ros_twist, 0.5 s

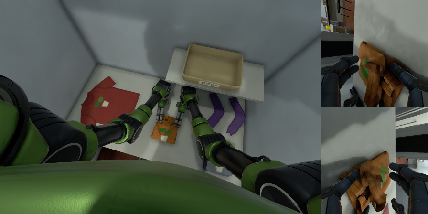R 387 -49 56, -76 12 -64, -63 10 77, 64, tips 0 -41 145, 12 40 147, -12 40 147. L 394 75 55, -77 0 -63, 63 2 -77, 68, tips 0 43 145, 12 -42 147, -12 -42 147. Base. Camera 92 11 967, 39 7 -92, 19 -98 0

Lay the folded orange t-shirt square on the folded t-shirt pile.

right_twist: {linear: {x: -0.014, y: 0.000, z: 0.019}, angular: {x: -0.04, y: -0.59, z: -0.02}}
right_gripper: {position: 0.070}
right_thumb: {thumb_x: 0.000, thumb_y: 0.000, thumb_z: 0.000}
right_index: {index_x: 0.000, index_y: 0.000, index_z: 0.000}
right_middle: {middle_x: 0.000, middle_y: 0.000, middle_z: 0.000}
left_twist: {linear: {x: -0.012, y: 0.001, z: 0.014}, angular: {x: -0.08, y: -0.58, z: 0.01}}
left_gripper: {position: 0.070}
left_thumb: {thumb_x: 0.000, thumb_y: 0.000, thumb_z: 0.000}
left_index: {index_x: 0.000, index_y: 0.000, index_z: 0.000}
left_middle: {middle_x: 0.000, middle_y: 0.000, middle_z: 0.000}
cmd_vel: {linear: {x: 0.000, y: 0.000}, angular: {z: 0.000}}
